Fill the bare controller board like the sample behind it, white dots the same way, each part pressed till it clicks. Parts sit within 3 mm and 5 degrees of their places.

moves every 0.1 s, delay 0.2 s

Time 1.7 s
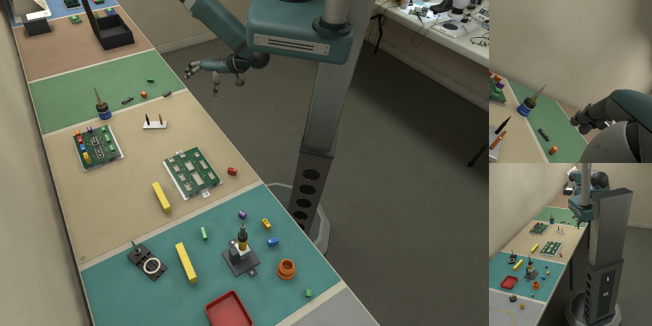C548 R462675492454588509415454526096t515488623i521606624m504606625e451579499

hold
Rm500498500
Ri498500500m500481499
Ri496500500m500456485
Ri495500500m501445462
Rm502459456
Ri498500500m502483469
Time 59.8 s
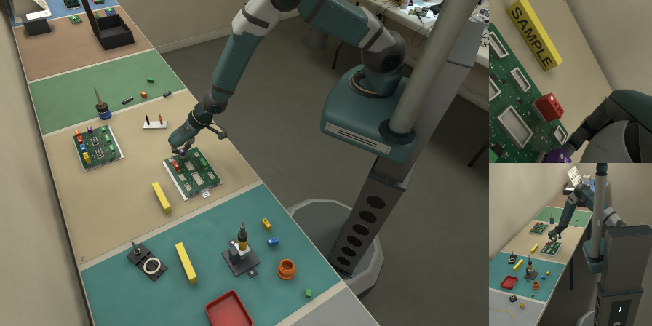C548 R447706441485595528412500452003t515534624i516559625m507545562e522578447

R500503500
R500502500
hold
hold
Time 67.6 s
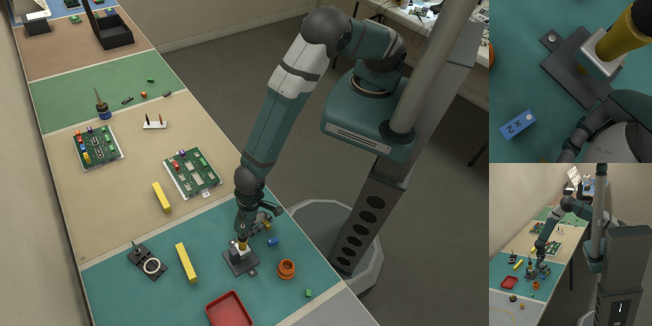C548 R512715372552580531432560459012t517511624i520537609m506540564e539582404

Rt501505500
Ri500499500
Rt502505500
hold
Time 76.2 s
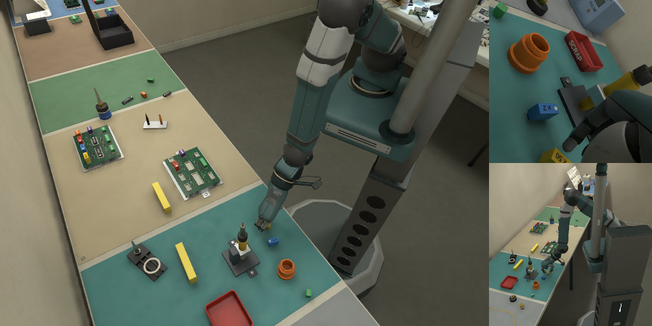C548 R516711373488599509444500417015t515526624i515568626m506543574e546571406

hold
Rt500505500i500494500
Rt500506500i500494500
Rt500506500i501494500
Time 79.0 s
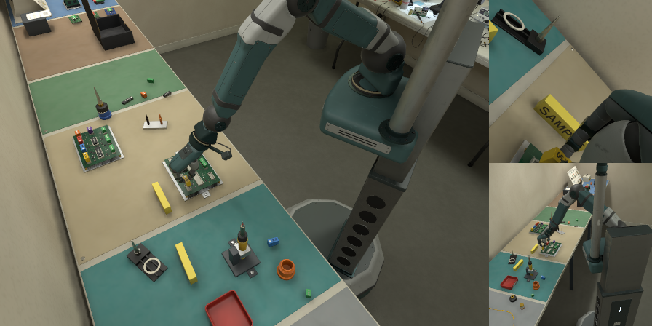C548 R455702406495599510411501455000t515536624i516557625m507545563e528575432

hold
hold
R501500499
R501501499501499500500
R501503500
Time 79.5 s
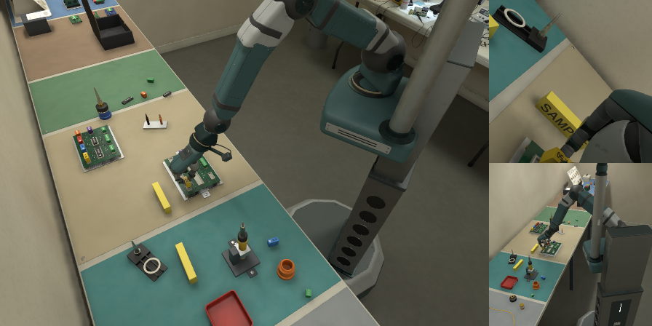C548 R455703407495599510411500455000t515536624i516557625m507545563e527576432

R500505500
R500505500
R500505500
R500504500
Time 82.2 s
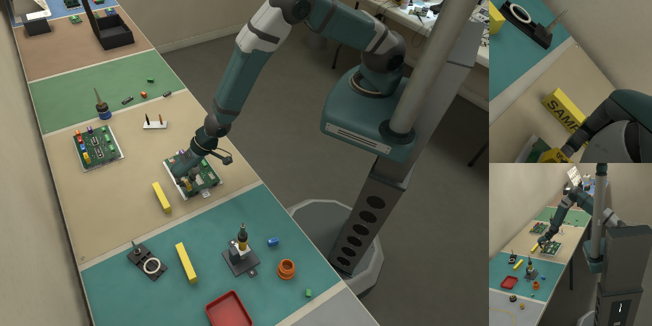C548 R455706407494599511411500454001t515535624i516556625m507545563e525578432

Rt500484500i499517500m500499505
Rt500484500i499518500m500499504
Rt500489500i500512500m500499508
Rt500497500m500500506
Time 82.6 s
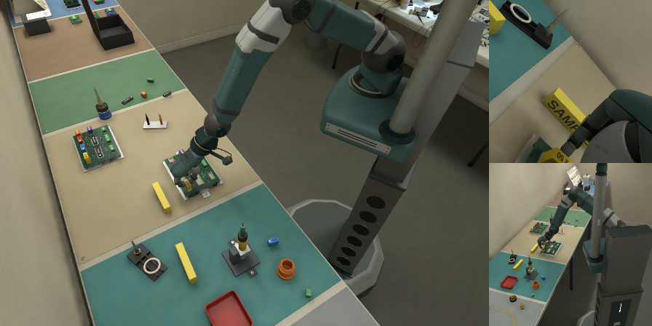C548 R455707407494599511411500454011t515528624i515564625m507544564e525578432

Rm500500506
R500498500
R500489500
R501477500
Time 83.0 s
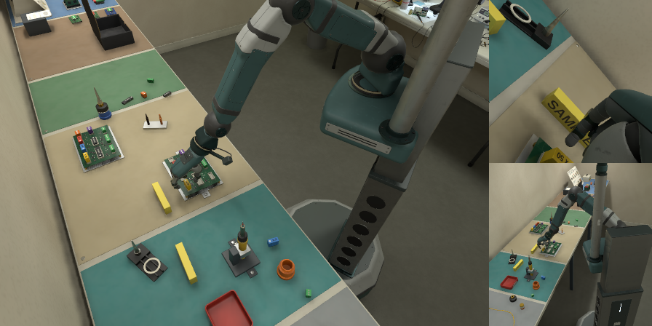C548 R455707407494599511411500454027t515518624i515576625m507544572e525578432

R504460498499501500500
R510449495498502500500
R526453486494503499500m500500501
R542466476491505498500
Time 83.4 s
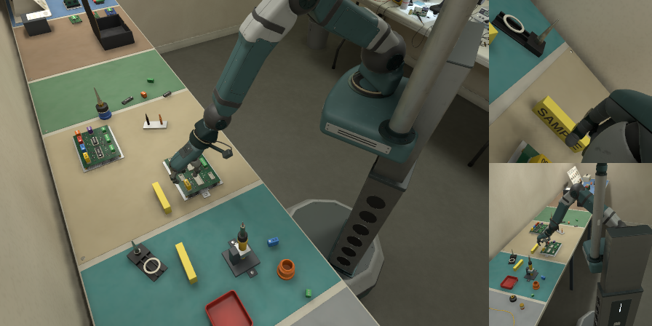C548 R456697406494599510411500454027t515518624i515576625m507544574e530571433

R552480470488506497500
R556491467487506496500
R557498466487505496500
R558501465486505495500
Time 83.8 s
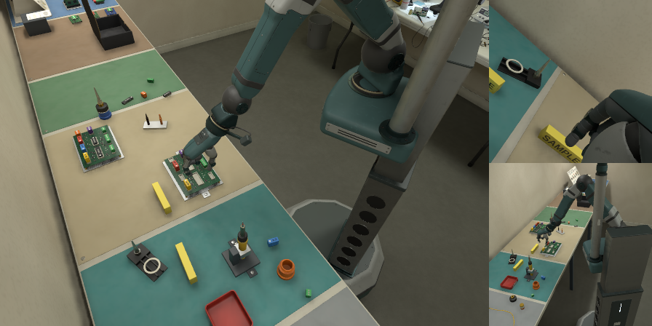C548 R471681397496600498408496461027t515518624i515576625m507544574e544557432

R558502464486504494500
R558504465487503494500
R556512466487502494500
R554523467488501493500
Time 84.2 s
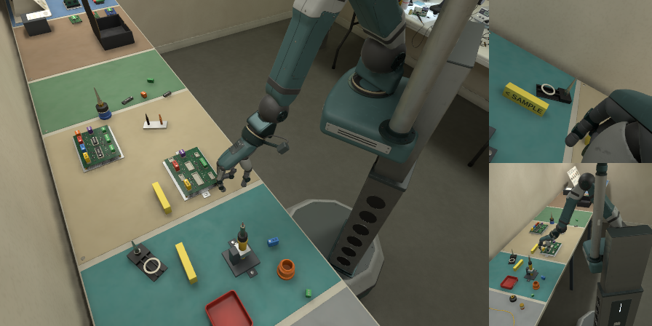C548 R496681382502598479405495468027t515518624i515576625m507544574e553552427

R544536472490500493500
R532545479493500495500
R519541488496500497500
R509530495
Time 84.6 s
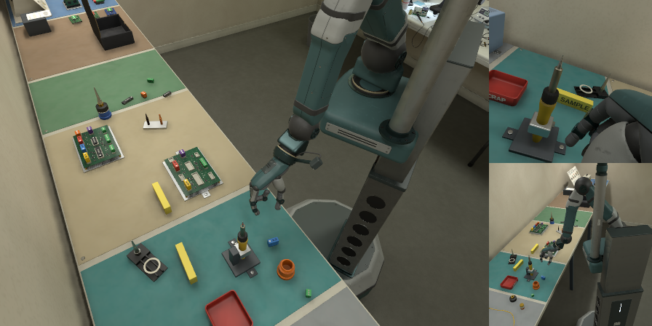C548 R517690369510592462404498471027t515518624i515576625m507544574e554558415

R503515499
hold
R501501500500500500500
hold
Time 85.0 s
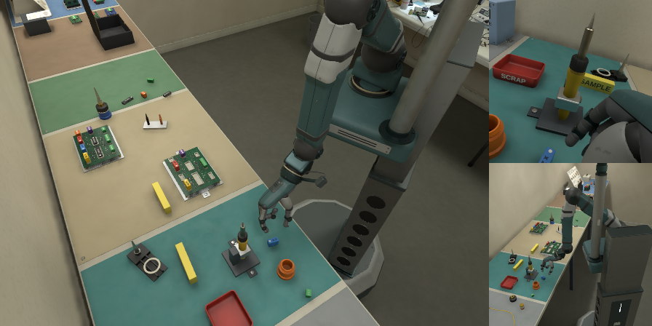C548 R522703366512590459404500471027t515518624i515576625m507544574e549569406

R500500499
R498502496
R497506491500499500500
R496512487499499500500
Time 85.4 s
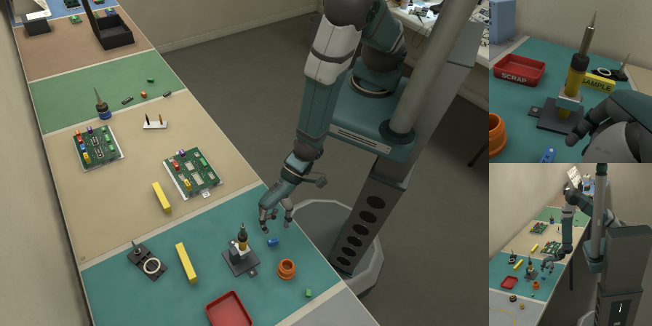C548 R522703365512590459404500471027t515518624i515576625m507544574e549569405

R495516487
R496515492
R498512498
R500507500
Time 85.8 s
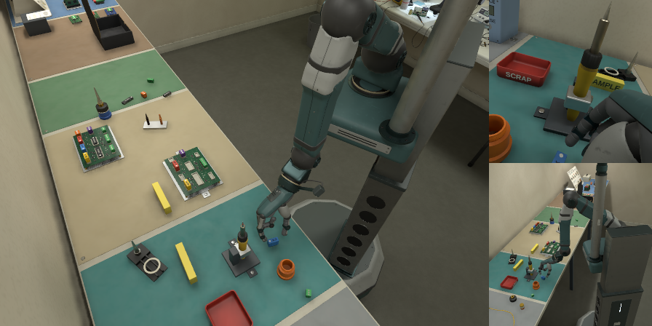C548 R521708361513590458405500470027t515518624i515576625m507544574e547574402

R500502500
hold
hold
Rt500505500i500495500
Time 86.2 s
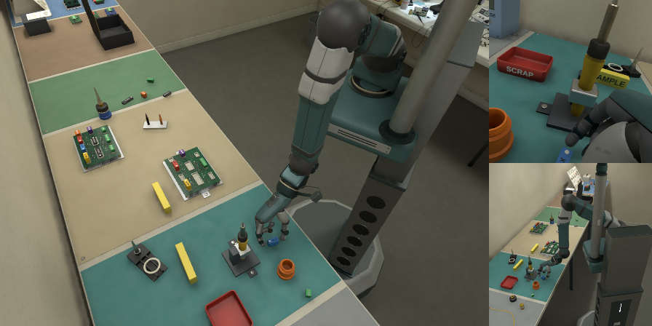C548 R520711360513590458405500470027t515518624i515576625m507544574e546578400

hold
Ri500495500
Rt500504500i500495500
Ri500495500
Rt500503500i500495500
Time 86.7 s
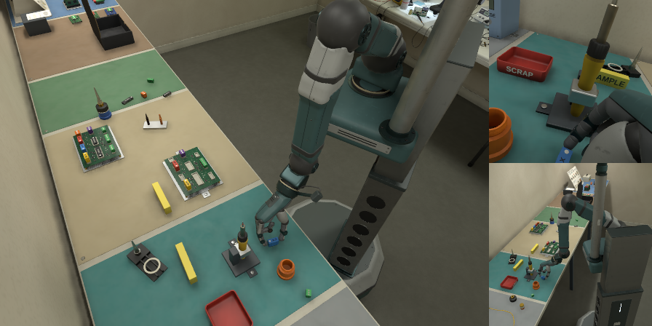C548 R520711360513590458405500470020t515522624i515571625m507544574e546578400

Rt500504500i500495500
Rt500502499i500497499
Rt500509498i501491497m500500498
Rt501516496i502485495m500500497
R501496501t502518495i503483495m500500497
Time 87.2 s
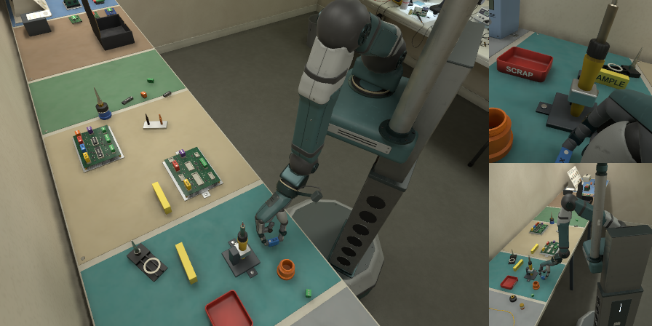C548 R520711360513590458405500470016t515525624i515567626m507544574e546577401

R502488503t502518495m500500497
R506487511m500500497
R514493523500501500500m500500497
R516500527500502500500m500500497
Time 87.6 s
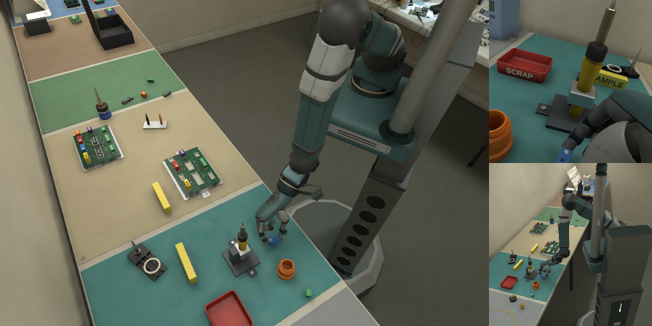C548 R521709360513590458405500470013t515526624i516566625m507544571e547575401

R514506523
R509509515500501500500m500500497
R504510506
R501508501m500500497
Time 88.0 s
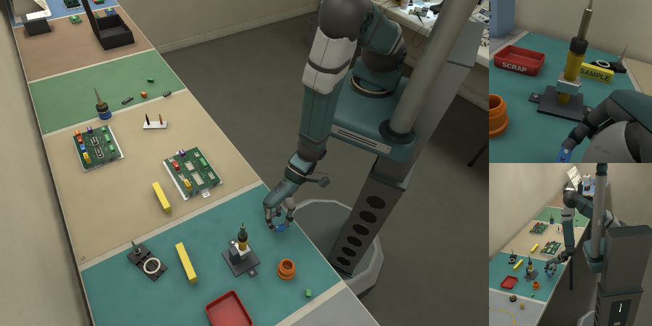C548 R526708370512590458404500472013t515526624i516566625m507544567e546574403

hold
hold
Rm500501499
hold
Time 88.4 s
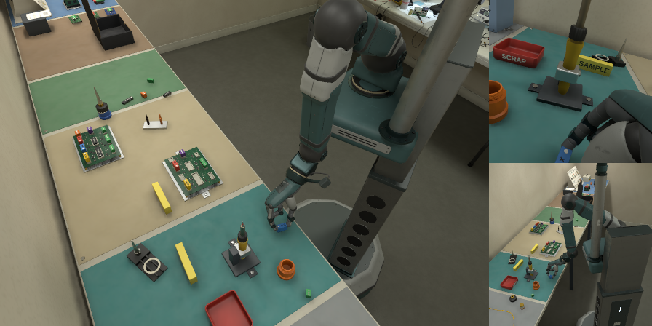C548 R527711372512590458404500472013t515526624i516566625m507544564e545577402

Rt501509498i500491498
Rt499500500i500499500m500499501
Rt500498500i500502500
Rt500496500i501504500
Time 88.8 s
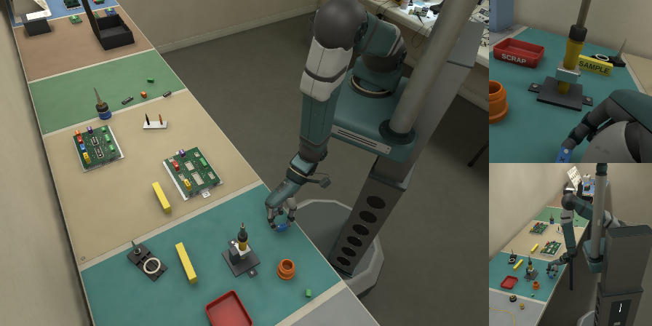C548 R527711372512590458404500472014t515526624i516566625m507545563e545577402

Rt500493500i500508500m500500503
Rt500493500m500500506
Rt500496500i499505500m500500506
Rm499500506
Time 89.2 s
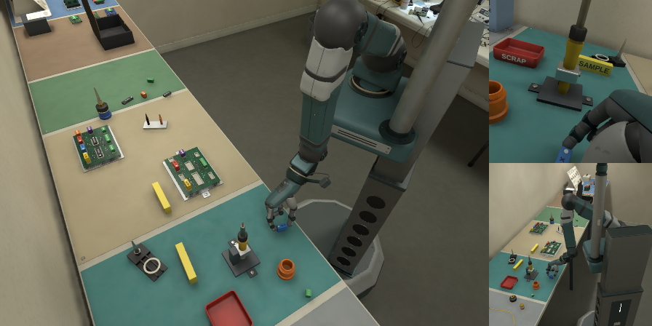C548 R527711372512590458404500472020t515522624i516571626m507544565e545577402

R500495500m499500504
R500485500m500500503
R500481502499505495500
R500485503499513486500m500500501
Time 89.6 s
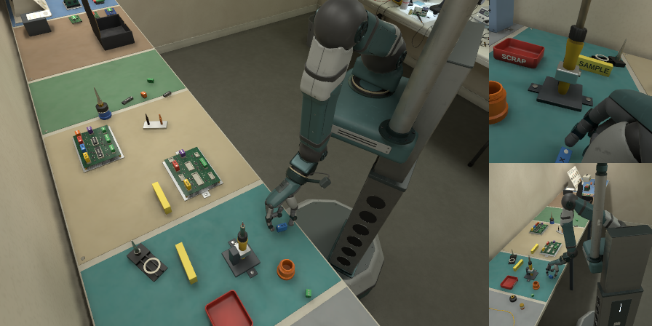C548 R527710372512590458404500472027t515518624i516576626m506543572e545577402

R501492504499520479500
R501497505499524476500
R501500506500527476500
R502500506501528477500
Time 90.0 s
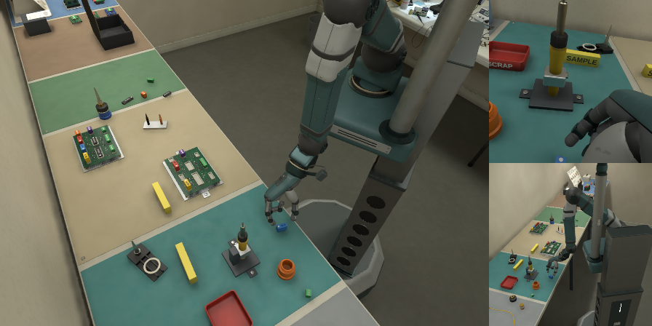C548 R528704373520586454402517489027t515518624i515576626m506543574e549568407

R502500506502528478500
R502500506504529479500
R502500506505529481500
R503500506507530482500
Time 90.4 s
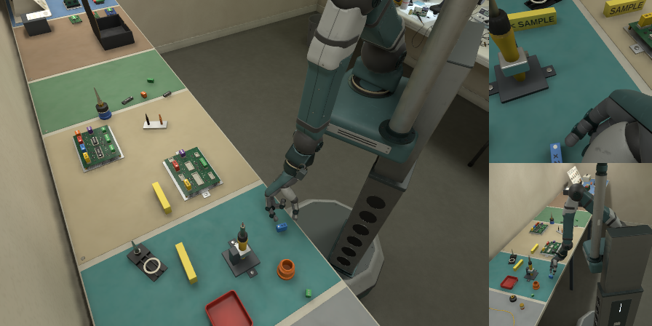C548 R529704374528578444417549527027t515518624i515576626m506543574e551563410

R503499505508529483500
R503499504509528486500
R503499503508523489500
R502499502506516493500
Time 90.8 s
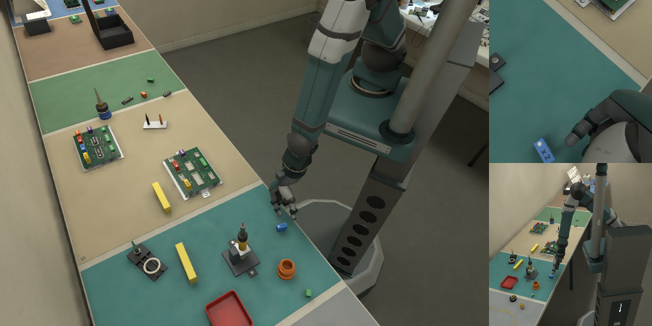C548 R530704376523577440453563562027t515518624i515576626m506543574e553562411

R501500501504508496500
R501500501
R501500500500500500500
R500500500
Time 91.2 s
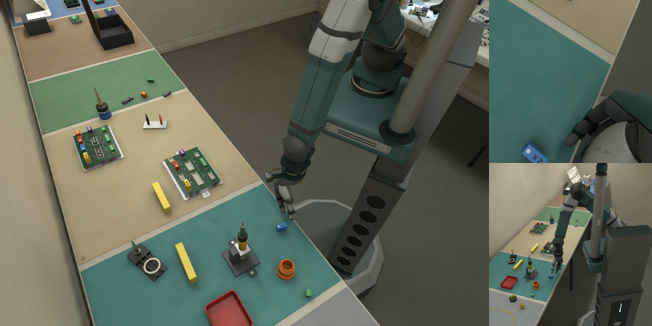C548 R531704378516580442478560577027t515518624i515576626m506543574e554562410

hold
Rt505487501i506486500m499497490
Ri506479496
Ri504478494
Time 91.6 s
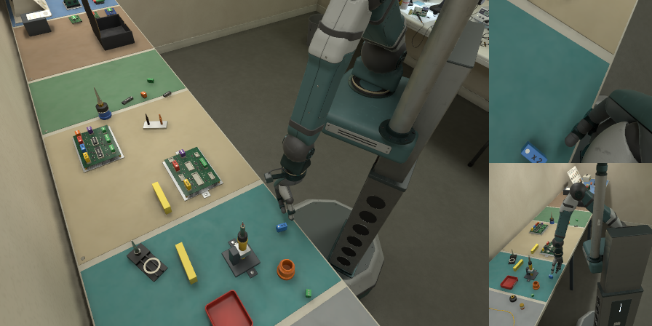C548 R531704378516580442478560577027t515518624i515576626m506543574e554562410

Ri500479492
Ri498482490
Ri499487491
Ri499493493
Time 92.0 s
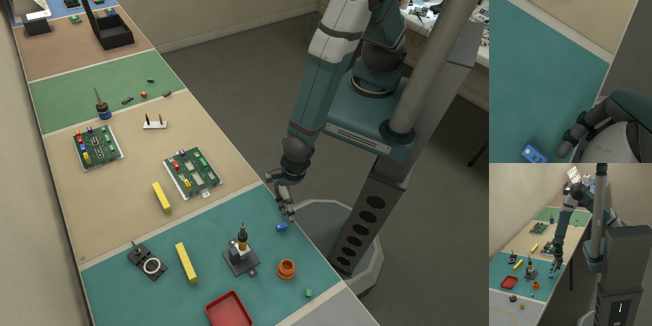C548 R531704378516580442478560577025t520505625i521550620m505540564e554562410

Ri500497496
hold
hold
R497506499t500498500
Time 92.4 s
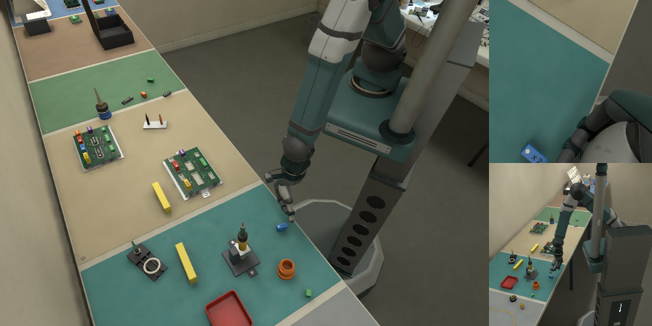C548 R531704378516580442478560577019t520505625i520537610m505540564e554562410

R494513497500499500500t499498500
R491520496500498500500
R491523496500497500500
R494520498
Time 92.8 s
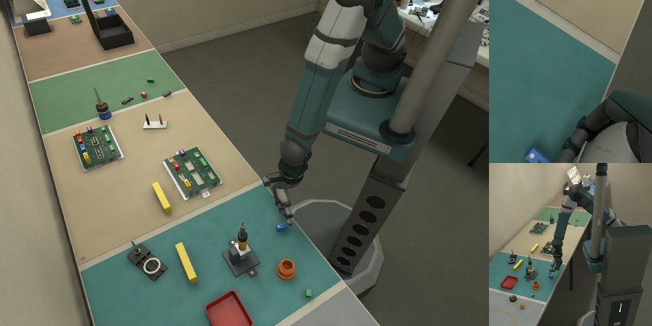C548 R529707377517580442477560576020t519503625i520537609m505540564e552564408

R498514499
R500507500
hold
hold
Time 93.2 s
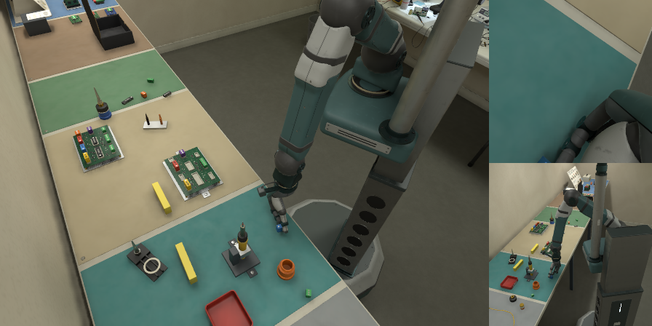C548 R527715376519580443475560576021t519503625i520537609m505540564e547571405

Rt499506500
Rt497507500
Rt497507500
Rt498506500
Rt500506500
Rt501506500
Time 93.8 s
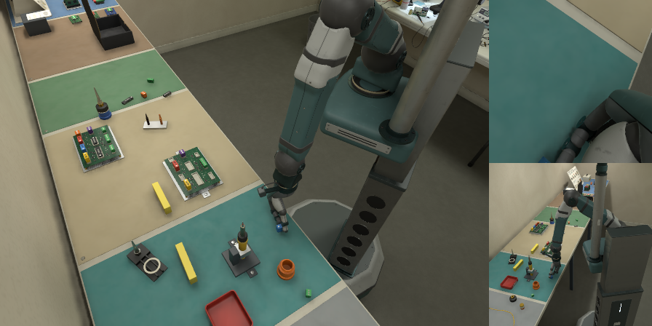C548 R527715376518580443475560576014t516510625i520537609m505540564e547572405

Rt501506500
Rt502506500
Rt502506500
Ri500499500
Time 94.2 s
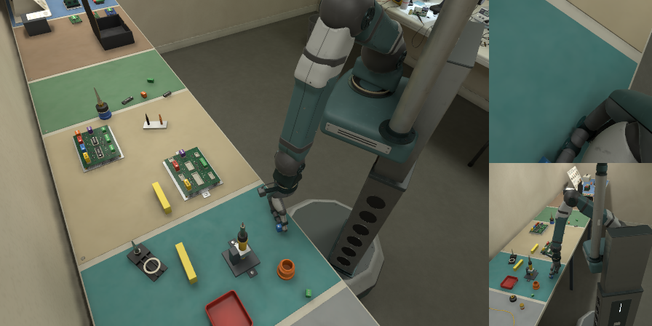C548 R527715376518580443475560576010t516514625i520537609m505540564e547572405

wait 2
R499500500500497500500
R498501500500492500500
R497501499500486500500
R496501499500481500500
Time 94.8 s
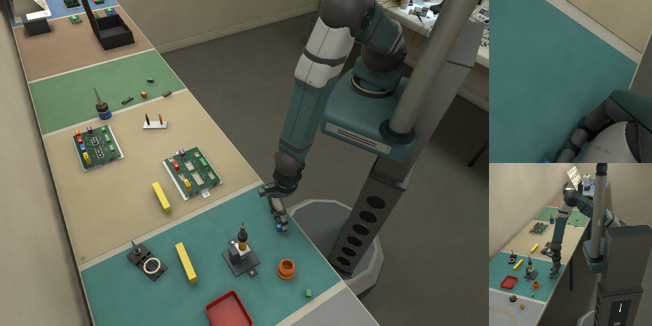C548 R527715376519580443474560576009t517514625i520537610m505540564e547572405

R495501498500476500500
R495501497500473500500
R495501497500471500500
R495501496500471500500
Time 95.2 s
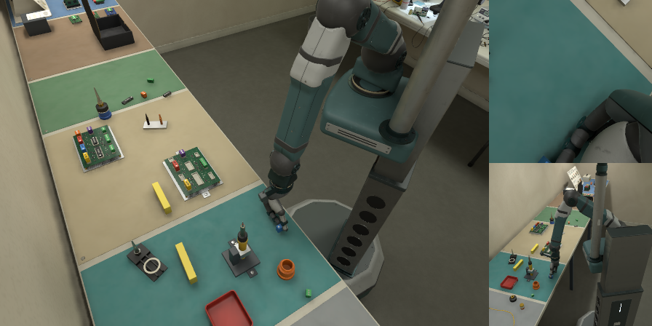C548 R526715376534580450455560566010t517514625i520537610m505540564e545573405

R495501495500471500500
R496501495500470500500
R497501495500470500500
R498501494500471500500
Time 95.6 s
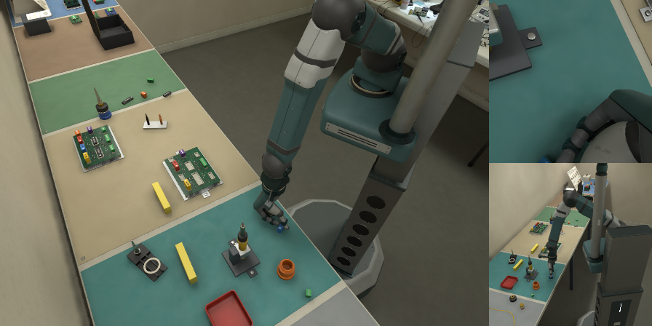C548 R524715375551580468432560541010t517514625i520536609m505540564e544574406

R499501494500471500500
R499501494500471500500
R499500493500471500500
R500501493500470500500
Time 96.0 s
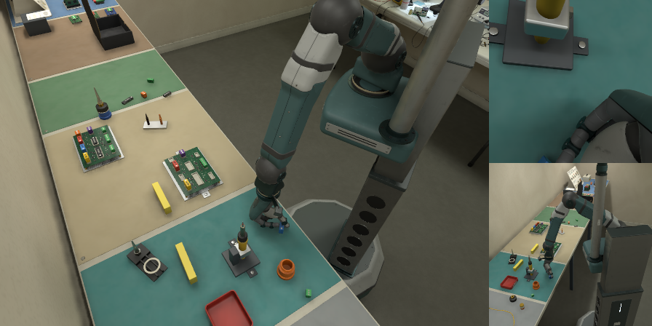C548 R523715373560580493420560509010t518514625i520536609m505540564e543576404

R501501493500470500500
R502501494500471500500
R503501494500471500500
R504500494500471500500
